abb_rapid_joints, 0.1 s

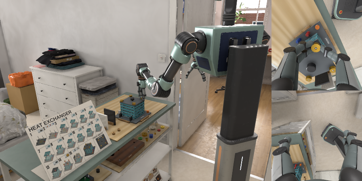R joints 36 -9 77 -9 -113 148, 583 -169 227, -1 0 -100, -83 -56 1, 126, tips 0 -80 143, 12 78 144, -12 79 144. L joints 17 17 90 16 -107 0, 504 340 154, 1 1 -100, -100 0 -1, 14, tips 0 16 144, 12 -16 145, -12 -15 145. Torso joints 917. Base. Camera -940 847 759, 90 -28 -33, -31 -95 -3
T_ROB_R: MoveAbsJ [35.9,-9.5,76.8,-8.5,-113.1,148.3], vmax, fine, tool0;
T_ROB_R: g_MoveTo 126.1;
T_ROB_R: Set_thumb [0.0,-79.9,142.7];
T_ROB_R: Set_index [11.5,78.5,143.9];
T_ROB_R: Set_middle [-11.5,78.8,143.9];
T_ROB_L: MoveAbsJ [17.3,16.6,90.2,16.2,-107.0,0.0], vmax, fine, tool0;
T_ROB_L: g_MoveTo 14.0;
T_ROB_L: Set_thumb [0.0,15.8,143.6];
T_ROB_L: Set_index [11.5,-15.9,145.2];
T_ROB_L: Set_middle [-11.5,-14.7,145.2];
Set_torso [916.8];
Set_base [0.0,0.0,0.0];

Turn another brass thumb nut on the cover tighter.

T_ROB_R: MoveAbsJ [35.8,-9.5,76.8,-8.6,-113.1,148.3], vmax, fine, tool0;
T_ROB_R: Set_thumb [0.0,-79.0,143.0];
T_ROB_R: Set_index [11.5,78.8,143.7];
T_ROB_R: Set_middle [-11.5,79.1,143.7];
T_ROB_L: MoveAbsJ [17.3,16.6,90.1,16.3,-107.0,-0.1], vmax, fine, tool0;
T_ROB_L: g_MoveTo 13.9;
T_ROB_L: Set_thumb [0.0,16.9,143.7];
T_ROB_L: Set_index [11.5,-17.1,145.2];
T_ROB_L: Set_middle [-11.5,-15.8,145.3];
Set_base [-0.1,0.0,0.0];
